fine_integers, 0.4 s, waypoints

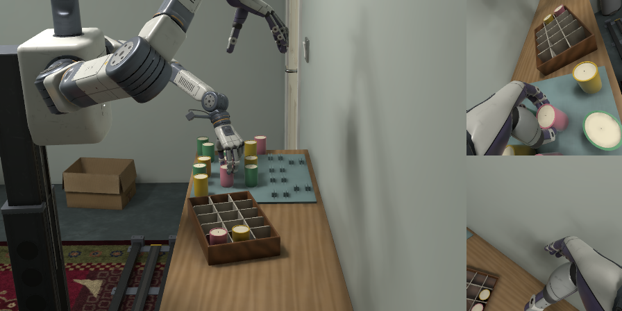R 519 -247 549, 0 0 -100, 100 0 0, 96, tips 15 -12 123, 21 106 124, 4 106 125, -13 107 122, -28 104 102. L 465 233 73, 0 0 -100, -42 91 0, 40, tips 15 -18 124, 24 -74 125, 6 -73 125, -10 -40 64, -21 -39 58. Base. Camera 393 -1598 786, 5 94 -34, 100 -6 -2
51940,-24667,54907,-22212,-22215,4,9600,1495,-1205,12306,2111,10566,12423,395,10634,12532,-1254,10669,12162,-2813,10437,10222,46544,23271,7266,-6718,30654,30,3996,1539,-1827,12422,2376,-7378,12524,620,-7268,12518,-983,-4018,6422,-2095,-3927,5788,0,0,0

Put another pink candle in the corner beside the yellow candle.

51918,-24682,54916,-22213,-22216,0,9600,1492,-1200,12307,2112,10562,12425,393,10631,12533,-1256,10666,12164,-2814,10435,10223,46595,22929,10075,-6717,30650,28,2496,1627,-3056,12225,2262,-6690,12411,623,-6517,12317,-978,-4003,5995,-1992,-3925,5510,0,6,0
